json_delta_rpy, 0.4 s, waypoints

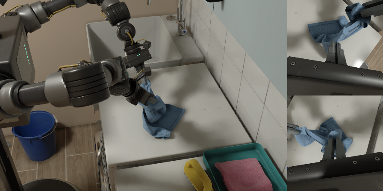R 583 -145 175, 60 34 -72, 49 -87 0, 7. L 583 -14 173, 27 -50 -82, -88 -48 0, 2. Base. Camera 389 -1177 995, 12 79 -61, 98 -18 -3

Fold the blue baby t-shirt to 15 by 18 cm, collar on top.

{"right": {"position": {"x": -40.4, "y": -0.5, "z": -43.3}, "rotation": {"roll": -1.0, "pitch": 1.9, "yaw": 0.4}, "grip": 0.07}, "left": {"position": {"x": -40.1, "y": 0.5, "z": -43.5}, "rotation": {"roll": 1.2, "pitch": 0.6, "yaw": -0.9}, "grip": 0.00}}
